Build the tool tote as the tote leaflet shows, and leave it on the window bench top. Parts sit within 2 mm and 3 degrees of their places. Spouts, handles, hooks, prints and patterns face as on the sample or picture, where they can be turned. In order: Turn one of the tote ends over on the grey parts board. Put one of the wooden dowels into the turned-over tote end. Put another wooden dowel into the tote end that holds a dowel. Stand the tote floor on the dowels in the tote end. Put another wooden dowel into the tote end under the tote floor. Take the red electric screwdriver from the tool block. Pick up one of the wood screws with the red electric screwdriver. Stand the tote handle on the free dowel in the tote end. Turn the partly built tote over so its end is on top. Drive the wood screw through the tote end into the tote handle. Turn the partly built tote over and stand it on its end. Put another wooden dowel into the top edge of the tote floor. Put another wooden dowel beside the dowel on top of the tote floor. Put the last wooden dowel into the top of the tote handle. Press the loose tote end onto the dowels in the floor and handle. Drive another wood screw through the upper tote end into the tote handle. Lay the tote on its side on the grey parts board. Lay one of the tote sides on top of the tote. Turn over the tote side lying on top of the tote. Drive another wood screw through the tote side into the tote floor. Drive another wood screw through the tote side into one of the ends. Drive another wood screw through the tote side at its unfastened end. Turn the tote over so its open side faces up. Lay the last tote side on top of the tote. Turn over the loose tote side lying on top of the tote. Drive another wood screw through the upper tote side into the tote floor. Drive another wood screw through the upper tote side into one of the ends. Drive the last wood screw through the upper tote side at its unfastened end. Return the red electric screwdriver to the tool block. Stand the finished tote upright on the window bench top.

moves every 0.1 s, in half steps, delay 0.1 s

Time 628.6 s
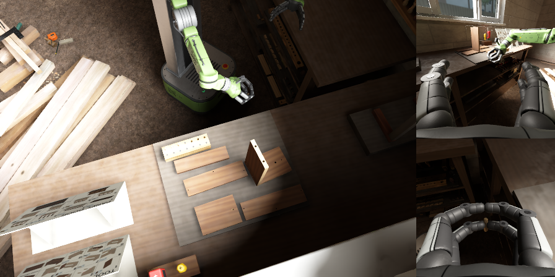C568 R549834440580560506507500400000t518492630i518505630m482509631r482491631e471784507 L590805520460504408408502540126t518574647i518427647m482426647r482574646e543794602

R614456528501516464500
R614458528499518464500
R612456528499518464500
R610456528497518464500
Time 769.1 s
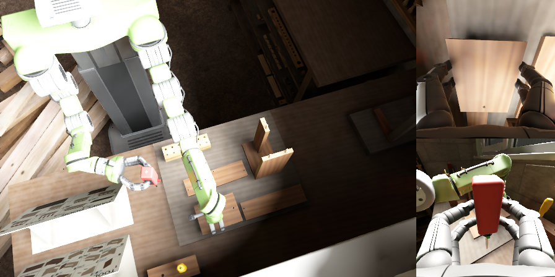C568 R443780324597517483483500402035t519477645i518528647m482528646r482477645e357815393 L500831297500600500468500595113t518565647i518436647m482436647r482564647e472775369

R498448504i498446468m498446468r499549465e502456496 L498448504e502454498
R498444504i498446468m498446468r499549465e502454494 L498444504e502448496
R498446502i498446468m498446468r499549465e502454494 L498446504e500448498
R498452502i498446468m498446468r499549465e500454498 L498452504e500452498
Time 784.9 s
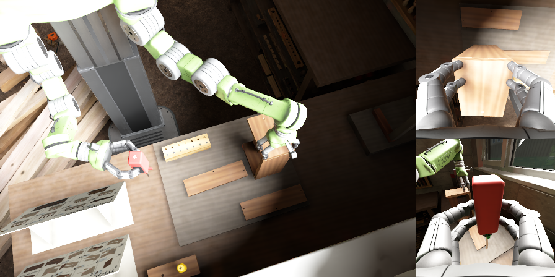C568 R441744325597516483483500402035t518477645i518528646m482528646r482477644e358780392 L558772346502600497405501469079t518546646i518451646m482452645r482550644e501731394

Ri498446467m498446468r498549465 Lt500502501i500502501m500498503
Ri498446467m498446468r498549465
Ri498446467m498446468r498549465 Lt500501500r500491504
Ri498446467m498446468r498549465 Lr500491504
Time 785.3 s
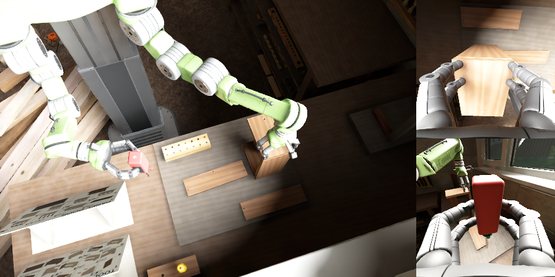C568 R441745325597516483483500402035t518477645i518528646m482528646r482477644e358780392 L558772346502600498405501469080t518548647i518452647m482453646r482550645e501731394

Ri498446467m498446468r498549465 Li500502500m500497503r500490504
Ri498446467m498446468r498549465
Ri498446467m498446468r498549465 Lt500499500i500503500r500490504
Ri498446467m498446468r498549465 Li500501500r500490504
Ri498446467m498446468r498549465 Li500499500r500490504
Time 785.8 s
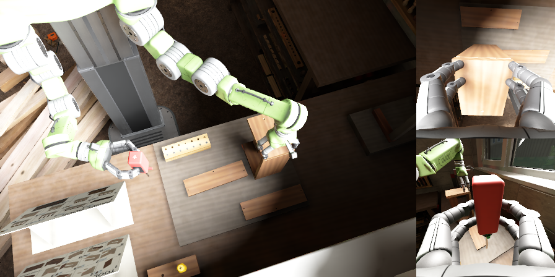C568 R441745325597516483483500402035t518477645i518528646m482528646r482477644e358780392 L558772346501600498405501469079t518548647i518453647m482452647r482549646e501730394

Ri498446467m498446468r498549465
Ri498446467m498446468r498549465 L506564504r500490503
Ri498446467m498446468r498549465 L506558504
Ri498446467m498446468r498549465 L504546504
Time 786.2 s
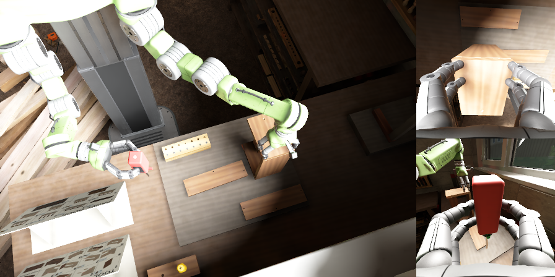C568 R441745325597516483483500402035t518477645i518528646m482528646r482477644e358780392 L558772346501600498405500469079t518547647i518453647m482452647r482548647e501730394

Ri498446467m498446468r498549465 L502528504r500490502
Ri498446467m498446468r498549465 L500512508m500499501
Ri498446467m498446468r498549465 L496500520498498498500
Ri498446467m498446468r498549465 L491494536e482518524
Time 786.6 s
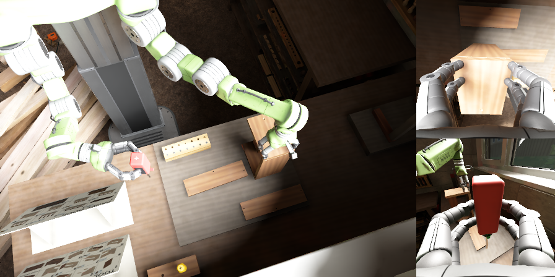C568 R443745324597517483483500402035t518477645i518528646m482528646r482477644e358780392 L557771346500600499405500469079t518547647i518453647m482451648r482546648e500729394

Ri498446467m498446468r498549465 L485492554498500498500m500501500r500494500e481522534
Ri498446467m498446468r498549465 L479494564m500502499r500498499e479522538
Ri498446467m498446468r498549465 L477496566r500506498e479520540
Ri498446467m498446468r498549465 L479500564m500501499r500508498
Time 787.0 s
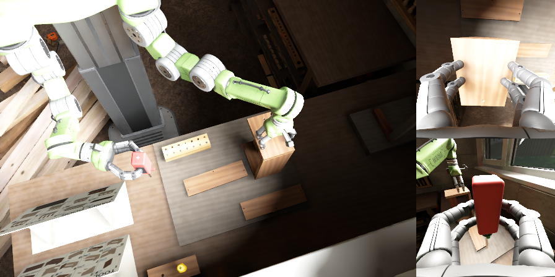C568 R443745324597517483483500402035t518477645i518528646m482528646r482477644e358780392 L555770357501600498405500468079t518547647i518453647m482452648r482539648e496733401

Ri498446467m498446468r498549465 L483504556
Ri498446467m498446468r498549465 L487508546r500504499
Ri498446467m498446468r498549465 L489512532
Ri498446467m498446468r498549465 L494516520500500502500
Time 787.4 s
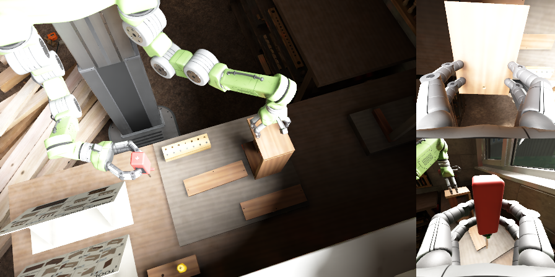C568 R443745324597517483483500402035t518477645i518528646m482528646r482477644e358780392 L552771367501600497405501468079t518547647i518453647m482452647r482547647e491736408

Ri498446467m498446468r498549465 L496524510
Ri498446467m498446468r498549465 L496532506r500501501
Ri498446467m498446468r498549465 L496540504
Ri498446467m498446468r498549465 L500548504m500502501
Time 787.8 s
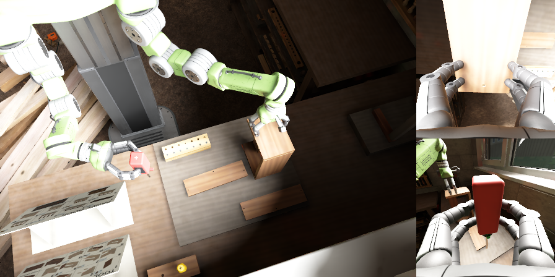C568 R442745324597517483483500402035t518477645i518528646m482528646r482477644e357780392 L551772368502600497405501468079t518547647i518452647m482450646r482546645e491737410

Ri498446467m498446468r498549465 L500556506m500503501
Ri498446467m498446468r498549465 L500560506m500504501
Ri498446467m498446468r498549465 L502564506r500503503
Ri498446467m498446468r498549465 L502566506t500501500i500501500m500506501
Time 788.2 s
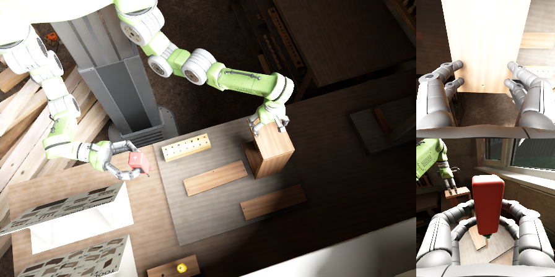C568 R442745324597516483483500402035t518477645i518528646m482528646r482477644e358780392 L551772368502600497405501468079t518547646i518451646m482449646r482546645e491738409

Ri498446467m498446468r498549465 Li500502501m500506502r500504504
Ri498446467m498446468r498549465 Lm500507502
Ri498446467m498446468r498549465 Lr500505504
Ri498446467m498446468r498549465 Lm500508503r500505505
Ri498446467m498446468r498549465
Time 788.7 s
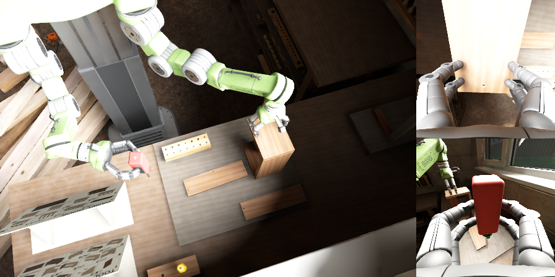C568 R442745324597516483483500402035t518477645i518528646m482528646r482477644e358780392 L551772368502600497405501468079t518547646i518452646m482450646r482546645e491738409

Ri498446467m498446468r498549465 Lm500508503
Ri498446467m498446468r498549465 L508506500500500500500m500509502r500505504
Ri498446467m498446468r498549465 Lr500506504
Ri498446467m498446468r498549465 Lm500506501
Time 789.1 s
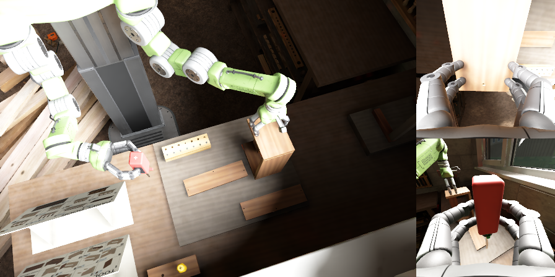C568 R442745324597517483483500402035t518477645i518528646m482528646r482477644e358780392 L552772368500600499405500469079t518548646i518453647m482455648r482550649e492736409

Ri498446467m498446468r498549465 Li500500499m500498499r500498500
Ri498446467m498446468r498549465 Lm500495499r500496499
Ri498446467m498446468r498549465 L496510498i500499500m500495499r500495499
Ri498446467m498446468r498549465 L498506492i500499500m500495499r500495499
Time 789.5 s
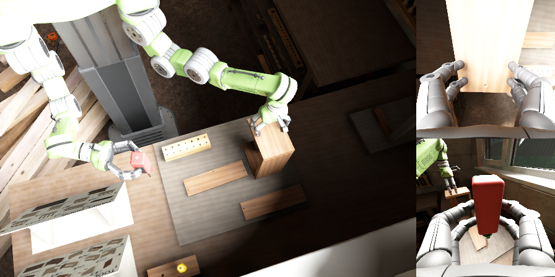C568 R443745324597517483483500402035t518477645i518528646m482528646r482477644e358780392 L553772368501600498405500469078t518548646i518454646m482457647r482552648e492736409

Ri498446467m498446468r498549465 L500502480
Ri498446467m498446468r498549465 L505498462m500497500r500496500
Ri498446467m498446468r498549465 L505498448m500499500r500497500
Ri498446467m498446468r498549465 L503498436r500497500
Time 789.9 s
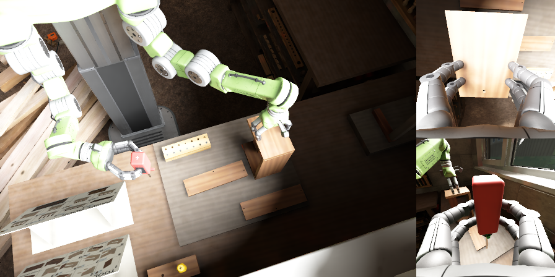C568 R443745324597517483483500402035t518477645i518528646m482528646r482477644e358780392 L553772364501600498405500468079t518548646i518453647m482452646r482548647e493735407

R496500502i498446467m498446468r498549465e500498500 L501498434m500501500e519496456
Ri498446467m498446468r498549465 L501500436r500499500e515496456
Ri498446467m498446468r498549465e500498498 L501504446e515500464
Ri498446467m498446468r498549465 L501510464r500502500
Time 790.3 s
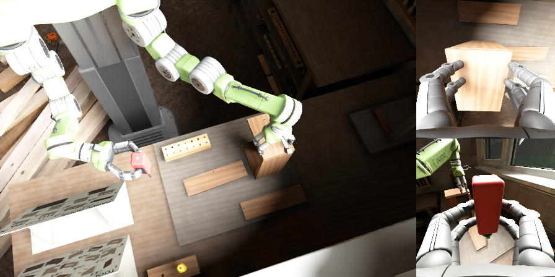C568 R443745324597517483482500402035t518477645i518528646m482528646r482477644e357780393 L554772349501600498405500468079t518548646i518453647m482452646r482545647e496732398

Ri498446467m498446468r498549465 L498518480
Ri498446467m498446468r498549465 L498526492
Ri498446467m498446468r498549465 L498536496m500502501
Ri498446467m498446468r498549465 L500544498m500503502
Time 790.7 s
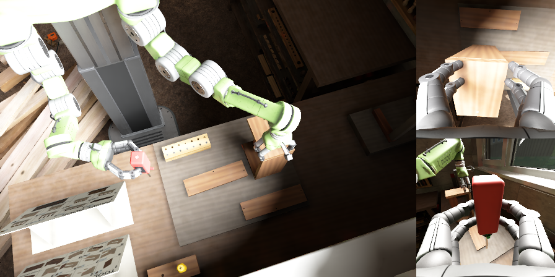C568 R443745325597517483483500402035t518477645i518528646m482528646r482477644e357779393 L555772345504600498405503468080t518548646i518452646m482450645r482547647e497733394

Ri498446467m498446468r498549465 L500552498498502508500i500501501m500504502
Ri498446467m498446468r498549465 L500558498i500502501m500505503
Ri498446467m498446468r498549465 L502564500
Ri498446467m498446468r498549465 L504566500m500507504
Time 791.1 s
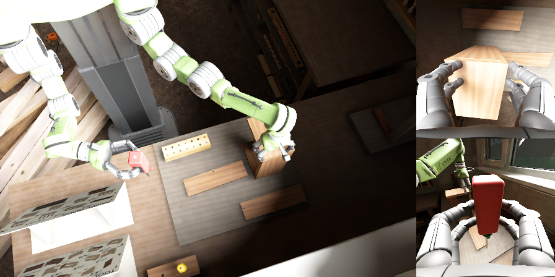C568 R441745325597516483483500402035t518477645i518528646m482528646r482477644e357779393 L554773345508600499406507468082t518548646i518450646m482449644r482548647e496735394

Ri498446467m498446468r498549465 L504566500i500504502m500508504
Ri498446467m498446468r498549465 Lt500499500m500509505
Ri498446467m498446468r498549465 Li500505502m500510505
Ri498446467m498446468r498549465 Lm500509504r500499500
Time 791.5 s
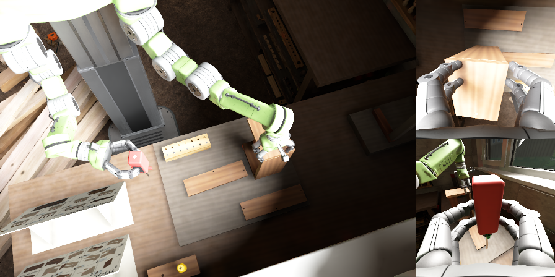C568 R441745325597516483483500402035t518477645i518528646m482528646r482477644e357779393 L554774345510599499406510468082t518548646i518450646m482448645r482548647e496737393

Ri498446467m498446468r498549465 Lt500495500i500510501m500513502r500492500
Ri498446467m498446468r498549465 Lt500490500i500517500m500519501r500485499
Ri498446467m498446468r498549465 Lt500487499i500521499m500523500r500480498
Ri498446467m498446468r498549465 Lt500489500i500519500m500521501r500483499
Ri498446467m498446468r498549465 Lt500491499i500516500m500518501r500486499
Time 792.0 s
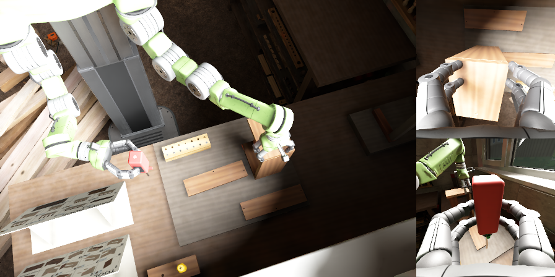C568 R441745325597516483483500402035t518477645i518528646m482528646r482477644e358779392 L555774345511599499406510468080t518547647i518451646m482449644r482546647e496737393

Ri498446467m498446468r498549465 Lt500494500i500513501m500515502r500490500
Ri498446467m498446468r498549465 Lt500496500i500510501m500512502r500492500
Ri498446467m498446468r498549465 Lt500497500i500509501m500510503r500494500
Ri498446467m498446468r498549465 Lt500498500i500507501m500509503r500496500
Ri498446467m498446468r498549465 L502558500496502520500i500506501m500508503r500497500
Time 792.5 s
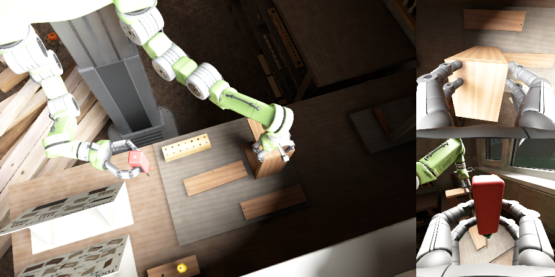C568 R441745325597516483483500402035t518477645i518528646m482528646r482477644e358779392 L554774345511599499406510468081t518547646i518450645m482449644r482546646e496737394

Ri498446467m498446468r498549465 L502552500496502516500t500499500
Ri498446467m498446468r498549465 L500538502498502512500i500505501m500507503r500498500
Ri498446467m498446468r498549465 L498520504498500508500
Ri498446467m498446468r498549465 L498508514496500506500
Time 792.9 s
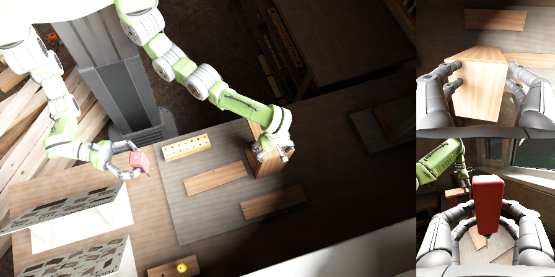C568 R442745325597516483483500402035t518477645i518528646m482528646r482477644e358780392 L554774345512599500406511468082t518547646i518450645m482448644r482546646e494738394

Ri498446467m498446468r498549465 L495498532t500497500i500508501m500510502r500495500
Ri498446467m498446468r498549465 L493494554496500510500i500505501
Ri498446467m498446468r498549465 L491494572496500512500t500498500m500507501r500496500
Ri498446467m498446468r498549465 L491496578496500512500m500503501r500497500
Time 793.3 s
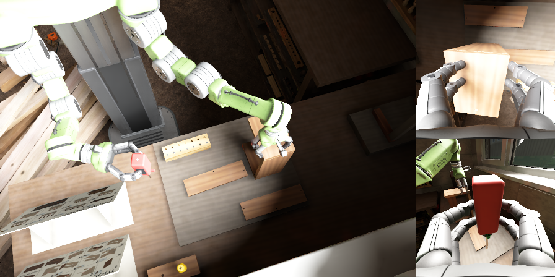C568 R443745323597517483483500402035t518477645i518528646m482528646r482477644e357780392 L553773350510599498406509468074t518546646i518457646m482454646r482545646e492738398

Ri498446467m498446468r498549465 L493498576498500512500t500500501i500499500m500500501r500498500
Ri498446467m498446468r498549465 L495502566500502510500r500499500
Ri498446467m498446468r498549465 L497508554500502508500t500501500i500498500
Ri498446467m498446468r498549465 L497514540500500506500
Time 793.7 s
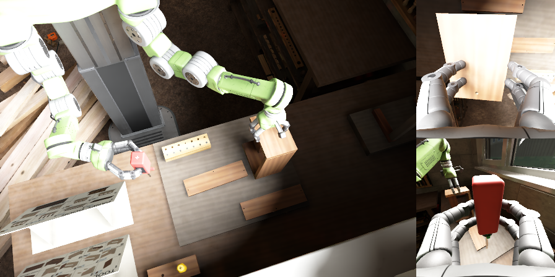C568 R443745325597517483483500402035t518477645i518528646m482528646r482477644e357779393 L552772363505600497405503469075t518547647i518456647m482454646r482547646e490737407

Ri498446467m498446468r498549465 L498524526502500506500
Ri498446467m498446468r498549465 L500532516m500500501
Ri498446467m498446468r498549465 L502540512t500498500i500499500m500502501
Ri498446467m498446468r498549465 L504548512
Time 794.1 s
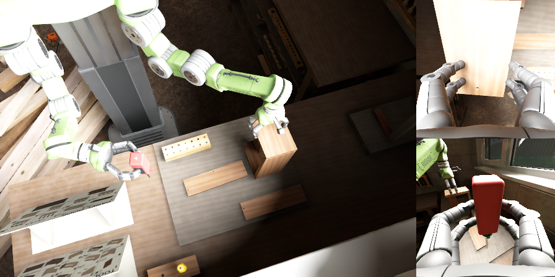C568 R442745324597516483483500402035t518477645i518528646m482528646r482477644e357779393 L551773367504600497405503470078t519549646i518455646m482453645r482549646e490738409

Ri498446467m498446468r498549465 L504554512
Ri498446467m498446468r498549465 L504558512m500502502
Ri498446467m498446468r498549465 L504560512
Ri498446467m498446468r498549465 L504560512
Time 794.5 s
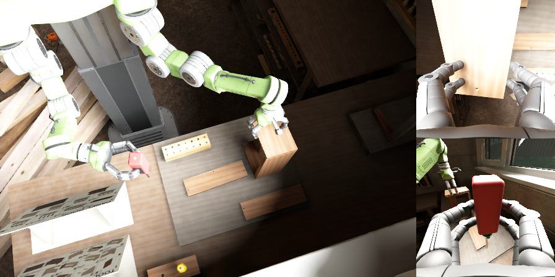C568 R442745324597516483483500402035t518477645i518528646m482528646r482477644e357779393 L551773367508600497405507470080t519548646i518453645m482451644r482548646e489740409

Ri498446467m498446468r498549465
Ri498446467m498446468r498549465
Ri498446467m498446468r498549465 Lr500498500
Ri498446467m498446468r498549465
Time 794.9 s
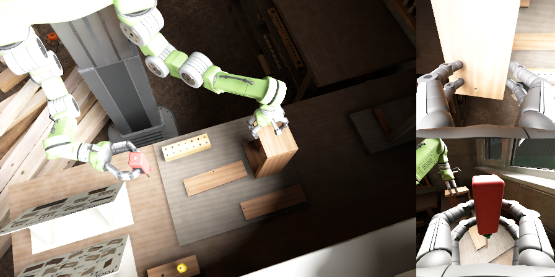C568 R442745324597516483483500402035t518477645i518528646m482528646r482477644e358779392 L551774367510599498405509470080t519547647i518452645m482450644r482547646e488742409

R508498502i498446467m498446468r498549465
Ri498446467m498446468r498549465 L504556512
Ri498446467m498446468r498549465
Ri498446467m498446468r498549465
Ri498446467m498446468r498549465
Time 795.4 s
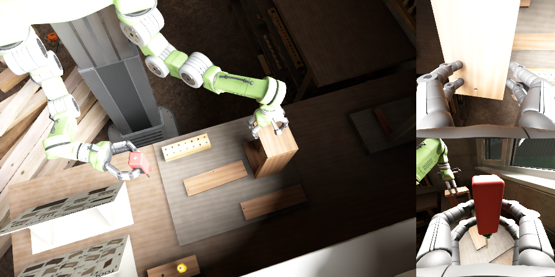C568 R442745324597516483483500402035t518477645i518528646m482528646r482477644e358779392 L551774367510599498405509470080t519547647i518451645m482450644r482547646e488742409

Ri498446467m498446468r498549465
Ri498446467m498446468r498549465
Ri498446467m498446468r498549465 L502550510498496518500
Ri498446467m498446468r498549465 L502542508498498514500
Ri498446467m498446468r498549465 L502526508498498512500
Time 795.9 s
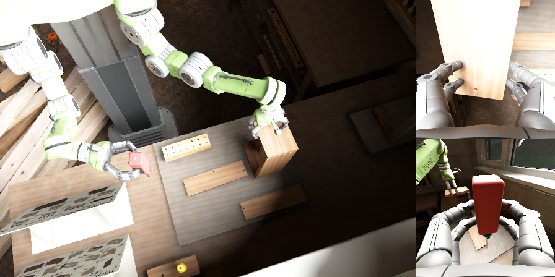C568 R442745324597516483483500402035t518477645i518528646m482528646r482477644e358779392 L551774367510599498405509470080t519547647i518451645m482450644r482547646e488742409

Ri498446467m498446468r498549465 L500510506496498512500
Ri498446467m498446468r498549465 L502500508496498514500
Ri498446467m498446468r498549465 L504496512496498518500
Ri498446467m498446468r498549465 L504504514498498516500
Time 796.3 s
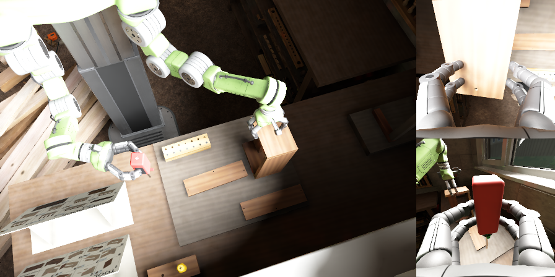C568 R443745324597517483483500402035t518477645i518528646m482528646r482477644e358780392 L551773367509600498405508470079t519548647i518453646m482451645r482547646e488740409

Ri498446467m498446468r498549465 L500514512498498510500t500498500m500504501r500496500
Ri498446467m498446468r498549465 L498526508i500502500
Ri498446467m498446468r498549465 L498534508
Ri498446467m498446468r498549465 L500542508r500497500
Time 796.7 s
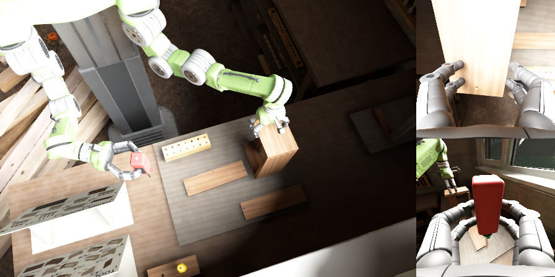C568 R443745324597517483483500402035t518477645i518528646m482528646r482477644e357779393 L551773367505600498405504469079t519548647i518453646m482451645r482547646e489738410

Ri498446467m498446468r498549465 L502548508t500499500
Ri498446467m498446468r498549465 L504552508i500501501
Ri498446467m498446468r498549465 L504554508
Ri498446467m498446468r498549465
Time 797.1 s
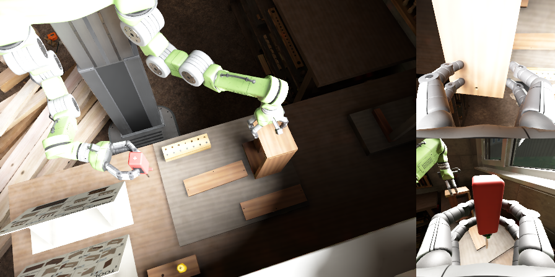C568 R442745324597516483483500402035t518477645i518528646m482528646r482477644e357779393 L551773367508600498405507469079t519548647i518453645m482451644r482548646e489740409

Ri498446467m498446468r498549465
Ri498446467m498446468r498549465
Ri498446467m498446468r498549465
Ri498446467m498446468r498549465
